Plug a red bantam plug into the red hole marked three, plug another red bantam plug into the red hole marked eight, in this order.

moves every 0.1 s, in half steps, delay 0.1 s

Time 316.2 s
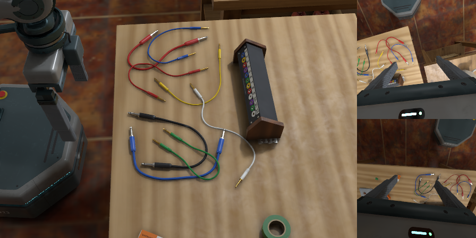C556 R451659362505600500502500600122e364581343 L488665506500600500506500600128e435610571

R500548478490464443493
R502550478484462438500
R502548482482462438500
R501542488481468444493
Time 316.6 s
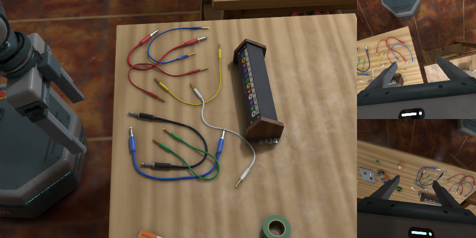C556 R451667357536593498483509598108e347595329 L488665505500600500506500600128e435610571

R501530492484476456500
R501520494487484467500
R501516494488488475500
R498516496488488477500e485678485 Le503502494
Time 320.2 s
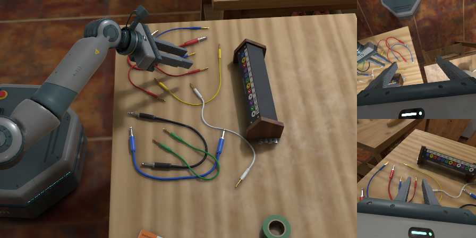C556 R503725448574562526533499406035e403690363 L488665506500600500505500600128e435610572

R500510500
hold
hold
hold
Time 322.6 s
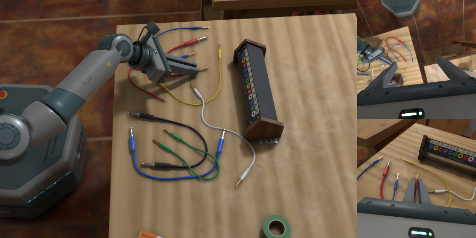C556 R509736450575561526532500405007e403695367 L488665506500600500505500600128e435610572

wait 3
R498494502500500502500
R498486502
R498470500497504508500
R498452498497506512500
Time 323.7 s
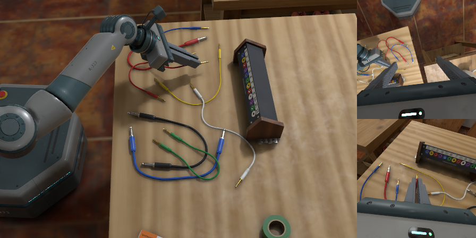C556 R509726449569570520526501404006e410687369 L488665506500600500505500600128e435610572

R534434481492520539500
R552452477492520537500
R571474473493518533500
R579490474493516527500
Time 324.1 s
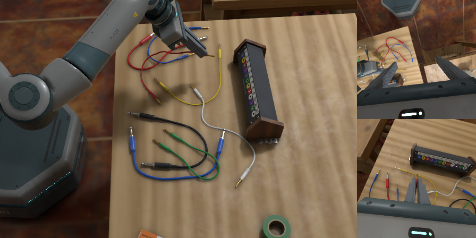C556 R516714445550586508513502401006e425669383 L488665506500600500506500600128e435610572

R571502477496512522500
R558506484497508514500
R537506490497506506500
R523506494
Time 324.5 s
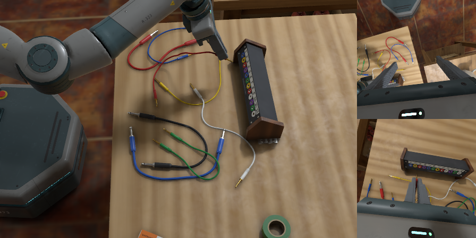C556 R528714442539592503507501400006e430663394 L488665506500600500505500600128e435610572

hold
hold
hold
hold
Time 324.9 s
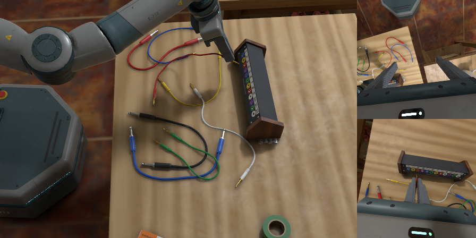C556 R531715442538592502505500400006e431663398 L488665506500600500506500600128e435610572

hold
R502500500501500494500
R506502499501500490500
R510504499501500486500
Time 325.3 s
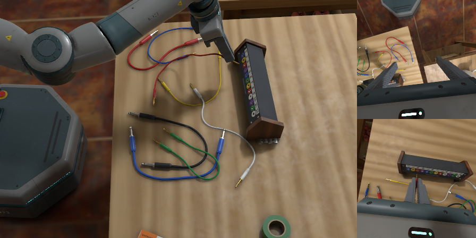C556 R531715442540592502505500400006e431664397 L488665506500600500505500600128e435610572

R512504501502498484500
R512506501
R510506501
R510504499
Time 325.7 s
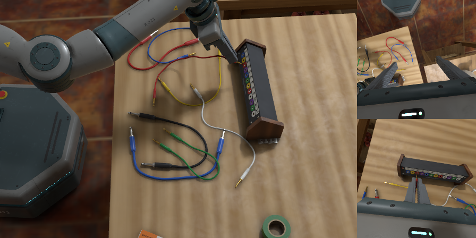C556 R533716442546589503506500400006e430666395 L488665506500600500506500600128e435610572

R508504501
hold
hold
hold
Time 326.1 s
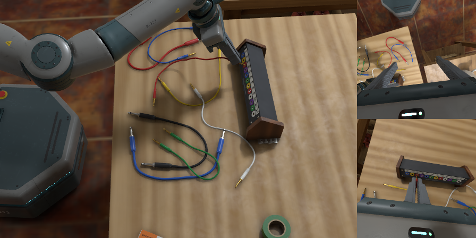C556 R536717442547588503506500400006e430666396 L488665506500600500506500600128e435610572

hold
R504500500
R510504501
R518510502
R522512500
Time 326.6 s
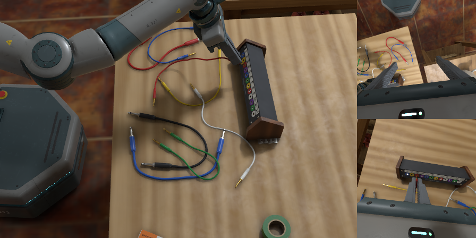C556 R536718442546589503506500400006e431665398 L488665506500600500506500600128e435610572

R524514500
R522512500
R520512500
R516510500
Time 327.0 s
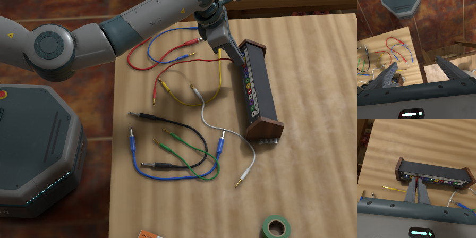C556 R539719442545589503506500400007e432665403 L487665506500600500506500600128e435610571

L500500500
hold
hold
R502500500
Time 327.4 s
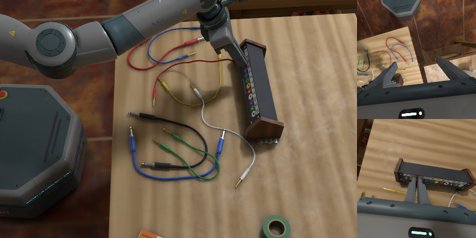C556 R540720442545589503506500400006e432665403 L488665506500600500506500600128e435610571

R496496500
R494496499
hold
hold
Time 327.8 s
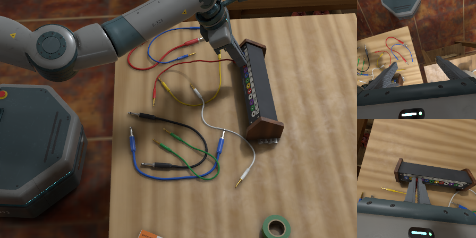C556 R540720442546589503506500400006e432665401 L488665506500600500505500600128e435610572

hold
R496496500 L496498500
R496496500500500500512
hold
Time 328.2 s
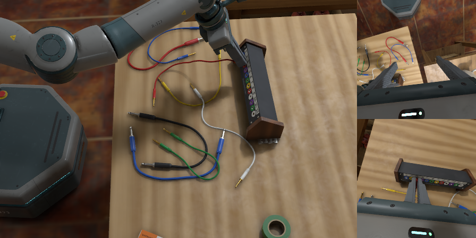C556 R540720442547588503506500400007e432666401 L488665506500600500505500600128e435610572

R498498500
hold
hold
hold
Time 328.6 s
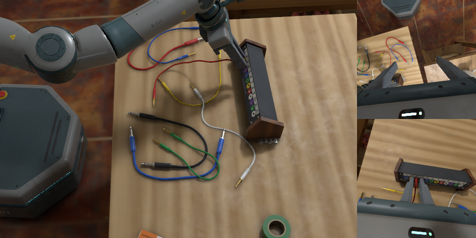C556 R539720442547588503506500400018e432665401 L488665506500600500506500600128e435610572

hold
R494490499 L497498508
R488480499 L498498516
R478462500500502500500 L499498528
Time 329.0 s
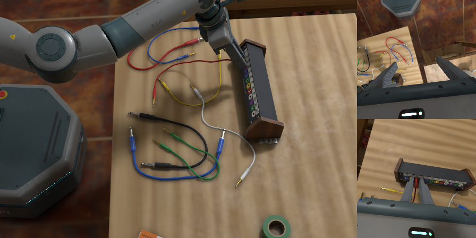C556 R539719442547588503506500400018e432665401 L488665506500600500506500600128e435610572

R466450501500504500500 L498498536
R452446497498514502500 L500498544
R438452494495528506503 L499498548
R426468493493546507500 L501498552
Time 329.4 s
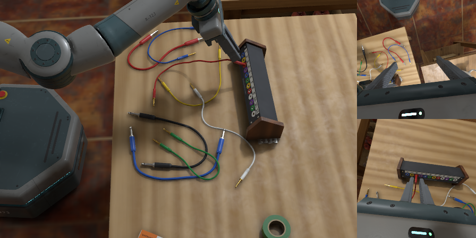C556 R533711441547588500501499400018e431664396 L488665513500600500505500600128e433610576

R418486492491562509504 L501498554
R412502491487574507500 L503498555
R408508491485582505503 L501498552
R406510491482584500500 L501498548
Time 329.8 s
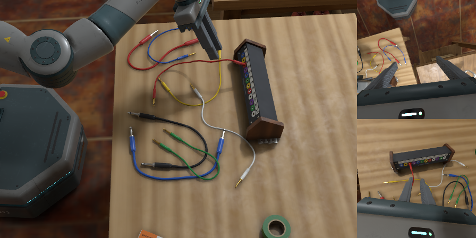C556 R518710439538589476459493409027e431664398 L489665523500600500506500600128e431612585

R404510491480584496500e512510557 L500498542
R406510491477580492500e513494552 L501498534
R410510491475576488504e516470546 L500498524
R412508493474574483500e522432546 L499498514
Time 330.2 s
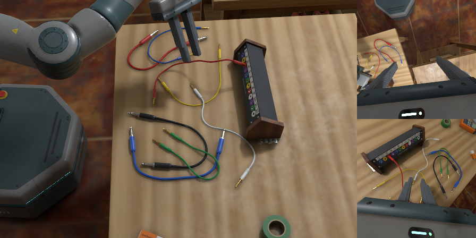C556 R504711438526584453425487435031e432665403 L489665530500600500506500600128e429612588

R410506491472574481500e523406552
R411508489470572479500e522402564 L496498502
R413510487468568477503e515420572
R425522487472558477500e509452567
